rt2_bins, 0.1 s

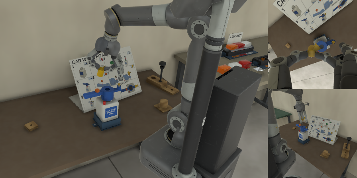R 514 54 319, 26 3 -96, -71 -67 -21, 19, tips 0 -25 159, 30 96 176, 0 17 161, -30 96 176. Base. Camera -362 815 911, 56 -64 -52, -73 -69 6

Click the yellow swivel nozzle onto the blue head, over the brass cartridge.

0 122 117 123 128 140 110 248 128 128 128 128 128 128 128 128 128 128 128 128 128 128 128
